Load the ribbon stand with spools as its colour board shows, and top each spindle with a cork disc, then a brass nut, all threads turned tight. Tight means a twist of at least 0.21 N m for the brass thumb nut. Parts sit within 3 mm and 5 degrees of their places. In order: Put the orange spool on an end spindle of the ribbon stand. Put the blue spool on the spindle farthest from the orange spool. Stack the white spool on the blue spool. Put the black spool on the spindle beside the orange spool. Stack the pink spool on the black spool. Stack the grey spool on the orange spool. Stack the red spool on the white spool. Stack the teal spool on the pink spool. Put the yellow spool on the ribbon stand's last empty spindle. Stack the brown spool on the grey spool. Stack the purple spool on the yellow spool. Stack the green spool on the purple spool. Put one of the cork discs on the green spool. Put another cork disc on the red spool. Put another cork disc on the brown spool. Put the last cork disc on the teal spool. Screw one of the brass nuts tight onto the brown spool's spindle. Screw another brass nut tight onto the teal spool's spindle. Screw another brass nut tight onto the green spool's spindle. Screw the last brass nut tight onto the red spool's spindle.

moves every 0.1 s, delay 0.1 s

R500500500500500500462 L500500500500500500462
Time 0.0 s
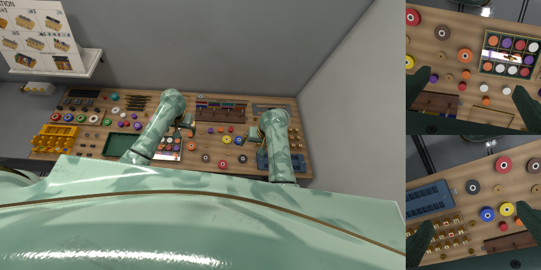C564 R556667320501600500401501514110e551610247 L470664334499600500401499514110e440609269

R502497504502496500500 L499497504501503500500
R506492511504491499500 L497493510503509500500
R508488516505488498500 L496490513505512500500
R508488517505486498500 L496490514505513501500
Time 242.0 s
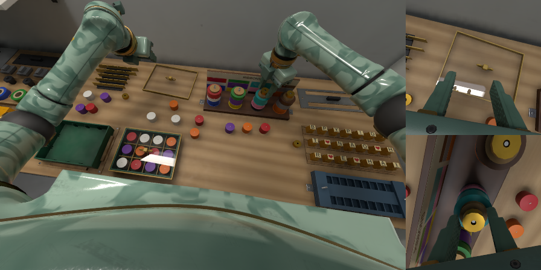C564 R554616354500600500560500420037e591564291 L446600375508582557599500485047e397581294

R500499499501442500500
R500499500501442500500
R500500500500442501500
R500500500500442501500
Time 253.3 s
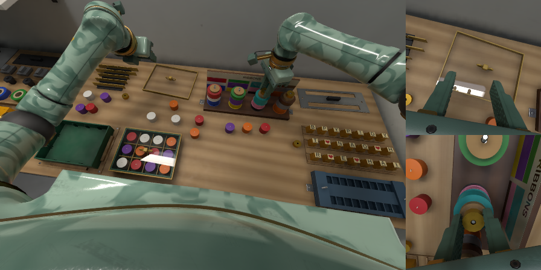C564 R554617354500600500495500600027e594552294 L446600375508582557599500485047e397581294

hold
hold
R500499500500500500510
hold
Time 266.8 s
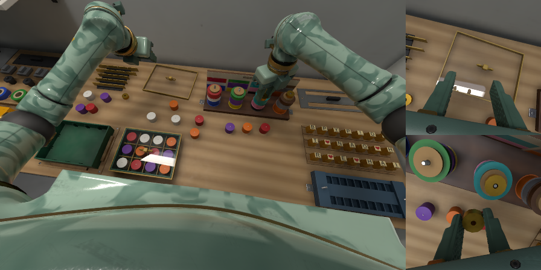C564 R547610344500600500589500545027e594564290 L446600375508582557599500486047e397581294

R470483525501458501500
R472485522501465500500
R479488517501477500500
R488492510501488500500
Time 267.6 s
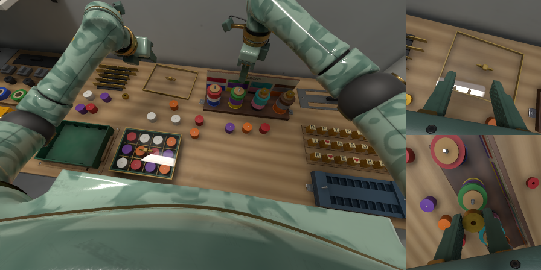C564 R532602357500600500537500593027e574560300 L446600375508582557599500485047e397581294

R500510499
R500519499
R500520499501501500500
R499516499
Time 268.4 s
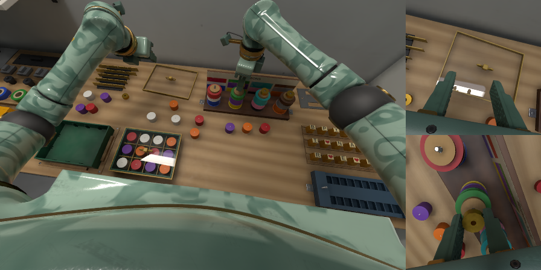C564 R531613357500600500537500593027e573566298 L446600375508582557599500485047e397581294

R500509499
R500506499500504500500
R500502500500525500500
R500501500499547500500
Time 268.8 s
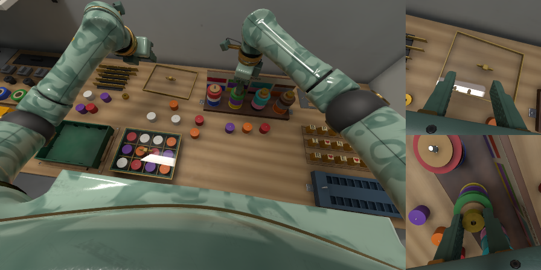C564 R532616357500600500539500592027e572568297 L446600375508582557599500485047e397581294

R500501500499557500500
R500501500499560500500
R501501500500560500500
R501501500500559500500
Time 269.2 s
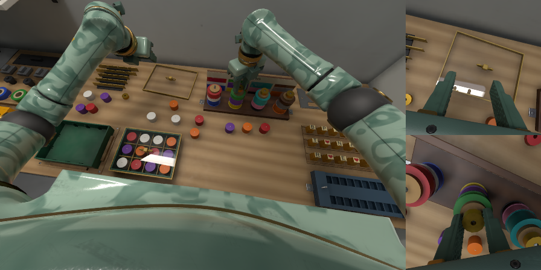C564 R532617357500600500593500537027e573567298 L446600375508582557599500485047e397581294

R501501500499560500500
R501501500499560500500
R501501500499560500500
R501501500499560499500
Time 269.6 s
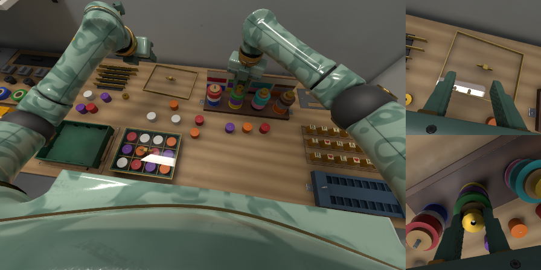C564 R532617357500600500581500442027e574565298 L446600375508582557599500485047e397581294

R501501499499560499500
R501501499500560499500
R501501499499560499500
R501501499499560500500
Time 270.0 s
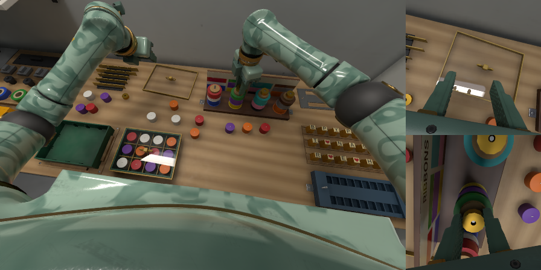C564 R532617357500600501505501400027e575563299 L446600375508582557599500485047e397581294

R501501499499560500500
R501501499499560499500
R501501499499559499500
R500501499499560500500
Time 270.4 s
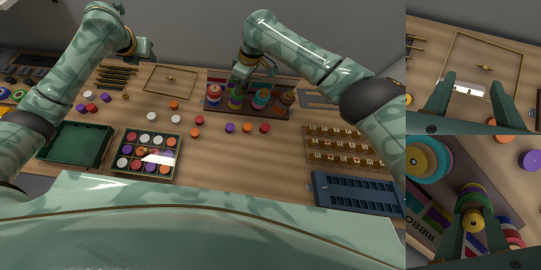C564 R532617357500600501433500426027e576562299 L446600375508582557599500485047e397581294

R500501499499560500500
R500501499499559500500
R500501499499560500500
R500501499499560500500
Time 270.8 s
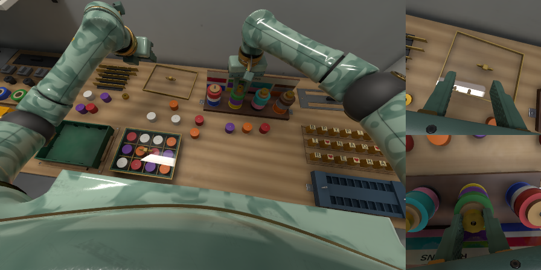C564 R532617357500600500402500517027e576559300 L446600375508582557599500485047e397581294

R500501499499559500500
R500501499499555499500
R500501499500535499500
R500501499500513500500
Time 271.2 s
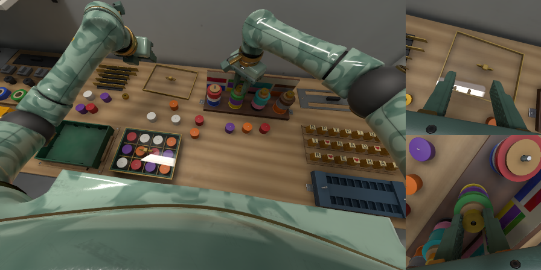C564 R532617357500600500446500584027e577556301 L446600375508582557599500485047e397581294

hold
hold
R500501499500500500510
hold
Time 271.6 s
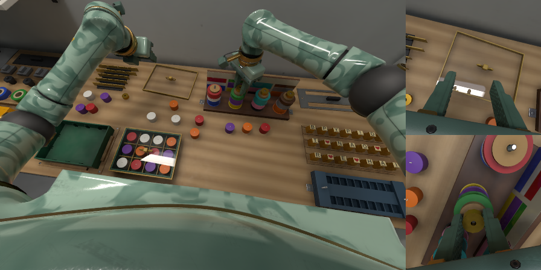C564 R532617357500600500450500587027e577556300 L446600375508582557599500485047e397581294

R500500499
hold
R500499500500487500500
R500499500500464500500
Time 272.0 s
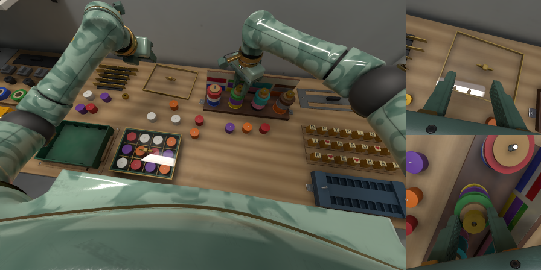C564 R532617356500600500450500587037e577557300 L446600375508582557599500485047e397581294

R500499500500448500500
R500499499500443500500
R500499499500442501500
R500498500501442501500
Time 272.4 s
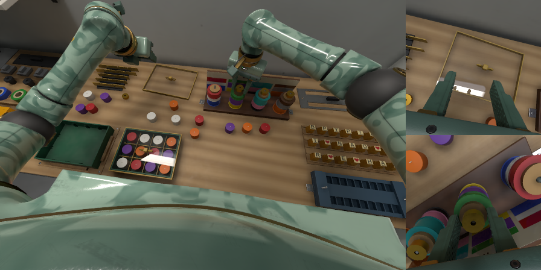C564 R532617356500600500403500525037e576559300 L446600375508582557599500485047e397581294

R500499500501442500500
R500499500500442500500
R500499500500442500500
R500499500501442500500
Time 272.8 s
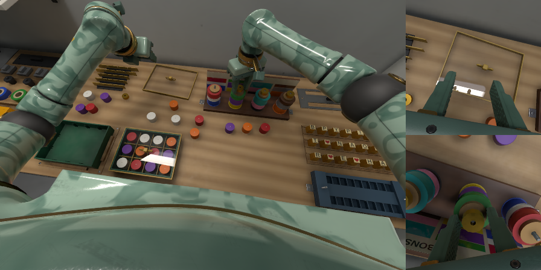C564 R532616357500600500419500442037e575561299 L446600375508582557599500485047e397581294

R500500500501442501500
R500500499500442501500
R500499499501443500500
R500500500501442500500
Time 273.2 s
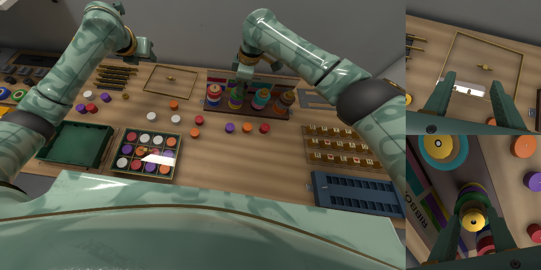C564 R531616357500600500492500400037e575563299 L446600375508582557599500485047e397581294

R500500500501442500500
R500499499501442500500
R500499499500442500500
R500500500500442501500
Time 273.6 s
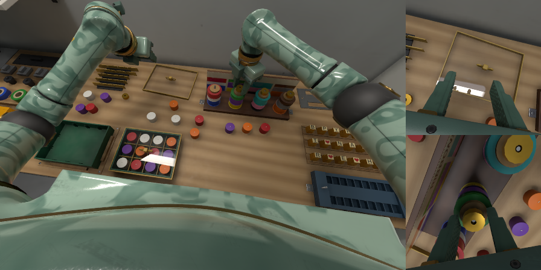C564 R532616357500600500572500430037e574565298 L446600375508582557599500485047e397581294

R500500500501442501500
R500499500501442500500
R500499499501442500500
R500500499500443501500
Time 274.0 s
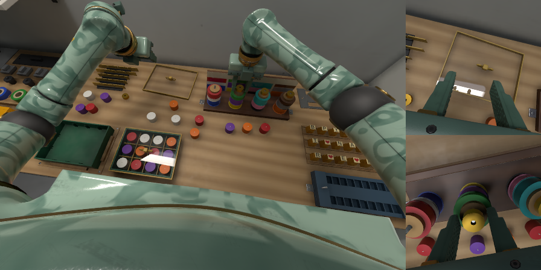C564 R531616357500600500599500510037e573567298 L446600375508582557599500485047e397581294

R501500500500442500500
R500500500501442500500
R500499499501455501500
R500499499500478501500
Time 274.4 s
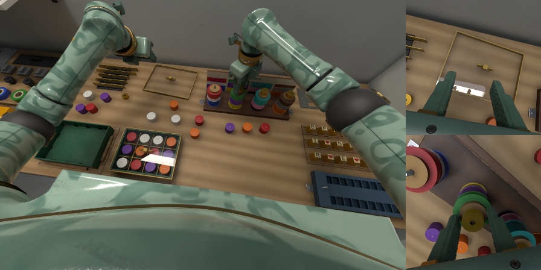C564 R532616357500600500565500576037e572568297 L446600375508582557599500485047e397581294

hold
hold
R499499500500500500483
hold
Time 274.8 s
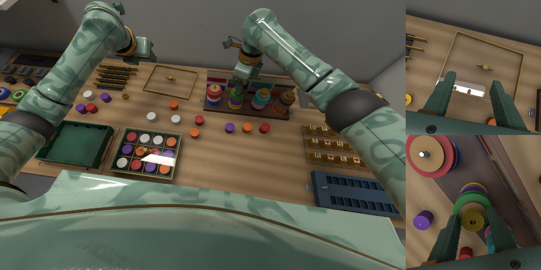C564 R532616357500600500549500587037e572568297 L446600375508582557599500485047e397581294

R500500499
hold
R501500500500505500500
R501500500500525499491
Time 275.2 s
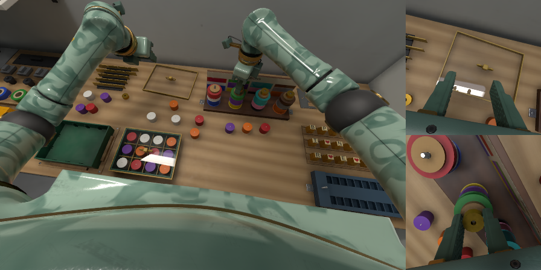C564 R531616357499600500549500587026e572568297 L446600375508582557599500485047e397581294

R501500500500546499500
R500500499500555500500
R500500499500557499500
R500500499499557499500
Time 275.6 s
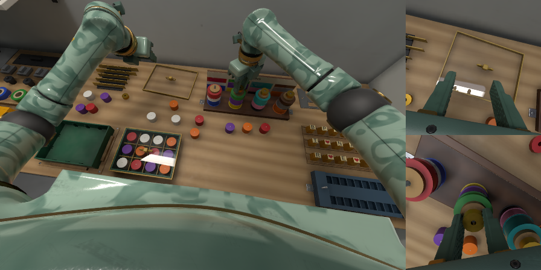C564 R531616357500600500593500537026e573567297 L446600375508582557599500485047e397581294

R500500499499557500500
R500500499499557500500
R500500499499558499500
R500500499499557499500
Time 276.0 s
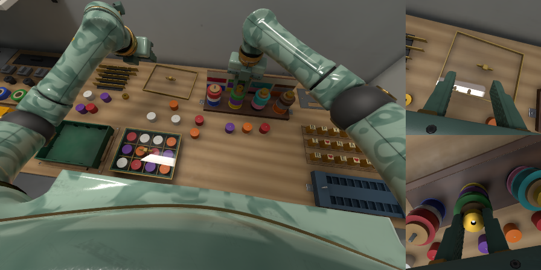C564 R532616357500600500588500453026e574565298 L446600375508582557599500485047e397581294

R499500499499557500500
R499500499499558500500
R499500499499558500500
R499500499499558500500
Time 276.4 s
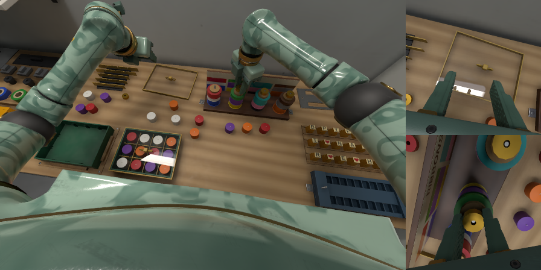C564 R532616357500600501521501402026e575564298 L446600375508582557599500485047e397581294

R499500500499557500500
R499500500499557500500
R499500500499558500500
R499500500499558500500
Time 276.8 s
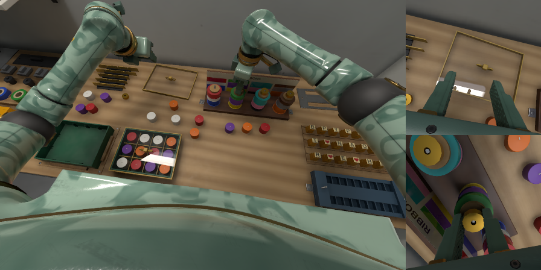C564 R532616357500600501440501420026e575561299 L446600375508582557599500485047e397581294

R499500500499558500500
R499500500499558500500
R499500500500557500500
R500500500500557500500
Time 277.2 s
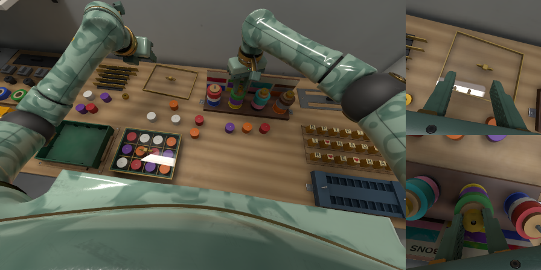C564 R532616357500600500400500495026e576559300 L446600375508582557599500485047e397581294

R500500500500557500500
R500500500499558500500
R500500500499558499500
R500500500499558499500
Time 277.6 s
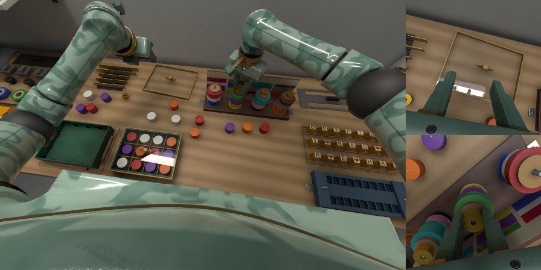C564 R531616357500600500432500573026e577557301 L446600375508582557599500485047e397581294

R500500500499553499500e500498500
R501500500500533500500
R501500500500512500500
hold
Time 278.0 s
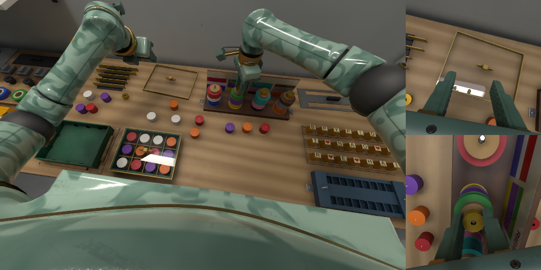C564 R531616357500600500487500599026e577556301 L446600375508582557599500485047e397581294

hold
R501500500500500500512
hold
hold
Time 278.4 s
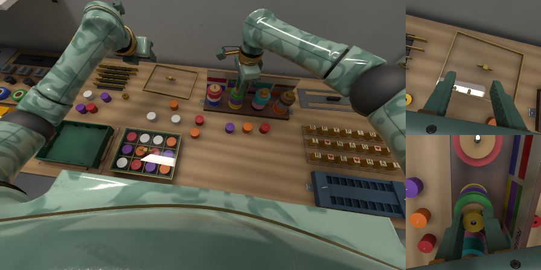C564 R532616357500600500488500599038e577556301 L446600375508582557599500485047e397581294

hold
R499499499500496500500
R499499499500475500500
R500500499500454500500
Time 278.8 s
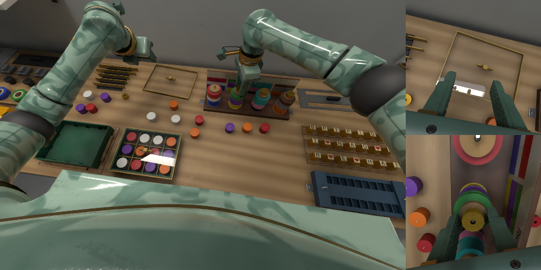C564 R532616357500600500480500598038e577556300 L446600375508582557599500485047e397581294

R500500500500444500500
R500499500500442501500
R500500499501442500500
R500500499501442500500
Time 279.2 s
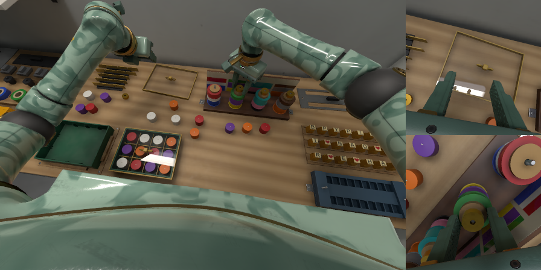C564 R532616357500600500414500551038e576559300 L446600375508582557599500485047e397581294

R500499499500442500500
R500499500500442501500
R500500500501442501500
R500500500501442500500
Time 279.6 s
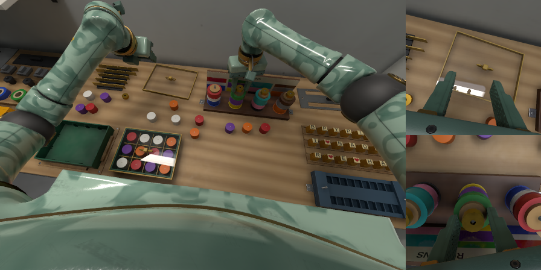C564 R532616357500600500406500467038e575561299 L446600375508582557599500485047e397581294

R500499499500442500500
R500499499500443500500
R500500500501443501500
R501500500501442501500
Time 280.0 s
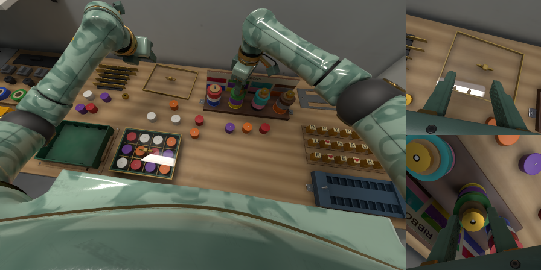C564 R532616357500600500465500406038e575563298 L446600375508582557599500485047e397581294

R500500499501442500500
R499499499501442500500
R500499500501442500500
R500500500500442500500
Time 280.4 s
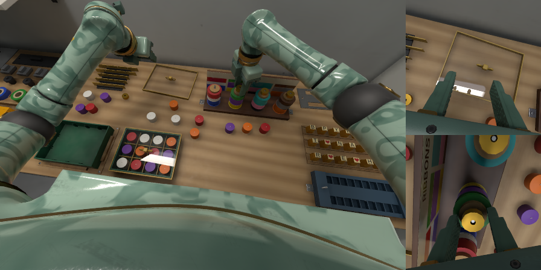C564 R532616357500600500549500413038e574565298 L446600375508582557599500485047e397581294

R500500500500442500500
R500499500501442501500
R500499499501442501500
R501499499501442500500
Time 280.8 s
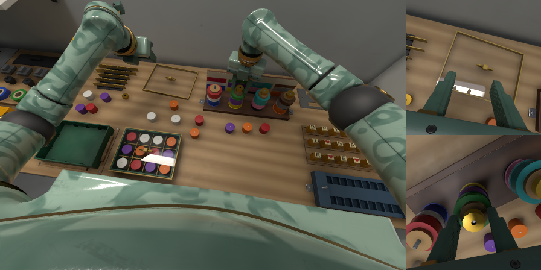C564 R532617357500600500596500472038e573566298 L446600375508582557599500485047e397581294

R500500500501442500500
R500500500500442500500
R500500499500442501500
R500499499500447501500
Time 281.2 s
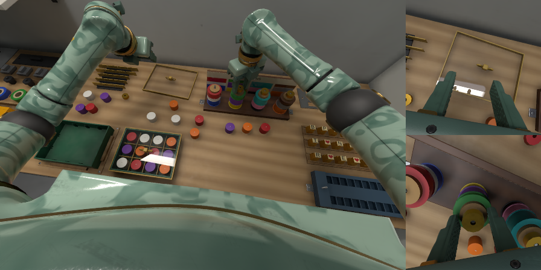C564 R532617357500600500583500556038e572568297 L446600375508582557599500485047e397581294

R500499500501467500500
R500499500501488500500
R500500499500498500500
hold
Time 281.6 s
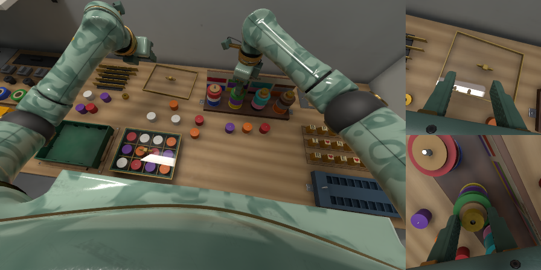C564 R532616357500600500544500590038e572568297 L446600375508582557599500485047e397581294

R500500500500500500483
R499499500
hold
R500499500
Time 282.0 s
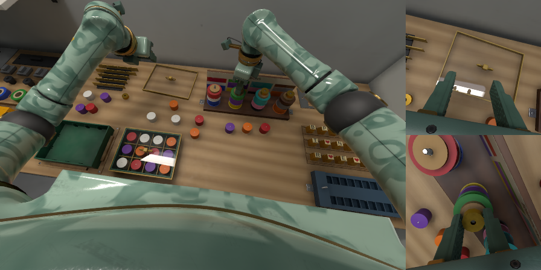C564 R532617357500600500544500590027e572568297 L446600375508582557599500485047e397581294

R500499500500504500500
R500499500500525500500
R500499500500546500490
R500499500500556500500
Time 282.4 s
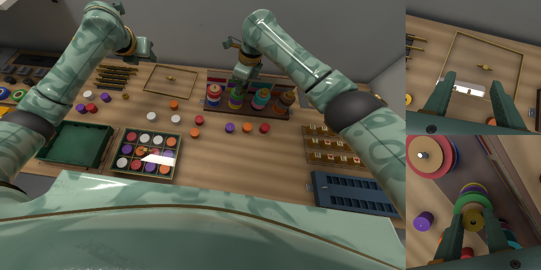C564 R532617357500600500566500575027e572568297 L446600375508582557599500485047e397581294

R500499500499558500500
R500499500499558500500
R500499500499558499500
R500499500500558499500
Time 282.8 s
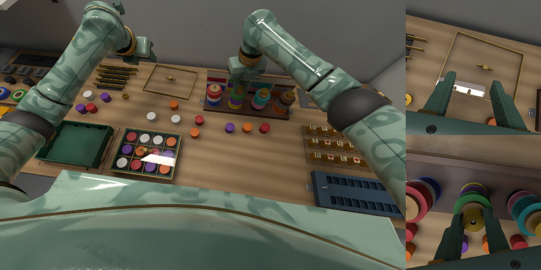C564 R532617357500600500600500499027e573567298 L446600375508582557599500485047e397581294

R500499500500558499500
R500499500500558500500
R500499500499558500500
R500499500499558500500
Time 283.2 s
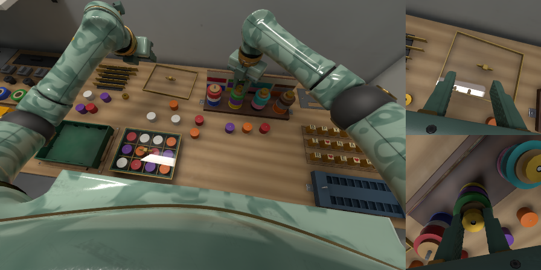C564 R532617357500600500571500430027e574566298 L446600375508582557599500485047e397581294

R500499500500558499500
R500499500499558499500
R500499500499558499500
R500499500499558499500
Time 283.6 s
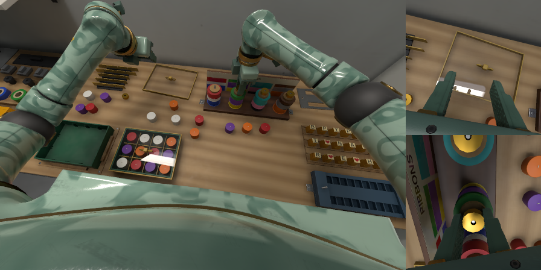C564 R532617357500600500492500400027e574564298 L446600375508582557599500485047e397581294

R500499500500558500500
R500499500500558500500
R500499500499558500500
R500499499499558500500
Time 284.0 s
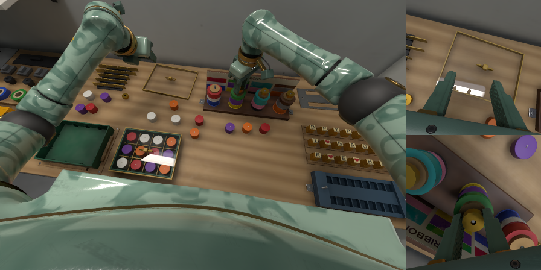C564 R532617357500600500413500451026e575561299 L446600375508582557599500485047e397581294

R500499499500559500500
R500499499500558499500
R500499499499558499500
R500499499499558500500
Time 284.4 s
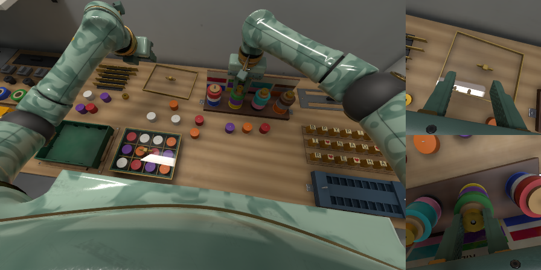C564 R532617357500600500403500526026e576559300 L446600375508582557599500485047e397581294

R500499499499558500500
R500500499499558499500
R500500499499555499500
R500500499499534499500
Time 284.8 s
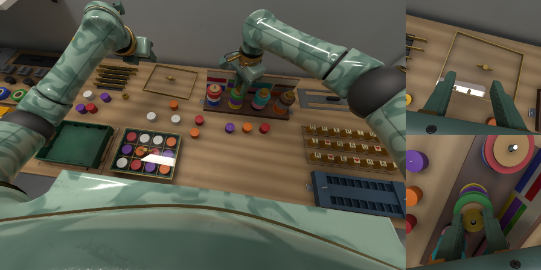C564 R532617357500600500468500595026e577556301 L446600375508582557599500485047e397581294

hold
hold
R500499499500500500500
hold
hold
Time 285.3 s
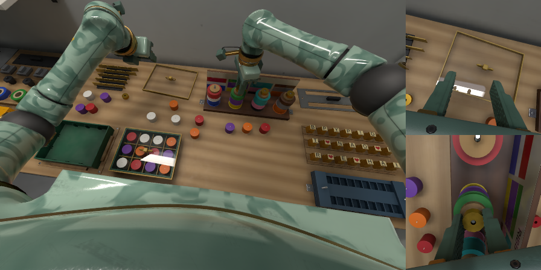C564 R532617357500600500487500599025e577556300 L446600375508582557599500485047e397581294

R500499499500500500512
hold
hold
hold
